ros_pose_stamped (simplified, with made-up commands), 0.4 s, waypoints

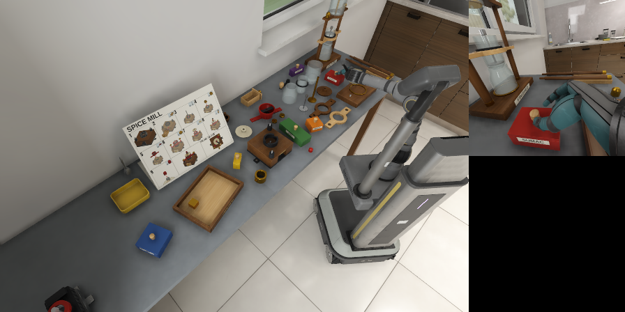R 570 156 920, 67 41 -62, 52 -85 0, 15, tips 13 20 105, 13 59 105, 5 37 62. Base. Camera -727 834 1856, 62 -3 -79, -7 -100 -1
pose: {position: {x: 0.5699, y: 0.1561, z: 0.9204}, orientation: {x: -0.866, y: -0.242, z: -0.422, w: 0.118}}
gripper: {position: 0.0152}
thumb: {thumb_x: 0.0129, thumb_y: 0.0201, thumb_z: 0.1045}
index: {index_x: 0.0128, index_y: 0.0589, index_z: 0.1050}
middle: {middle_x: 0.0050, middle_y: 0.0368, middle_z: 0.0623}
base: {forward: 0.0000, left: 0.0000, turn_left: 0.000}

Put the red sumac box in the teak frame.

pose: {position: {x: 0.5840, y: 0.1658, z: 0.9059}, orientation: {x: -0.866, y: -0.241, z: -0.422, w: 0.116}}
gripper: {position: 0.0114}
thumb: {thumb_x: 0.0129, thumb_y: 0.0202, thumb_z: 0.1044}
index: {index_x: 0.0129, index_y: 0.0581, index_z: 0.1060}
middle: {middle_x: 0.0050, middle_y: 0.0371, middle_z: 0.0623}
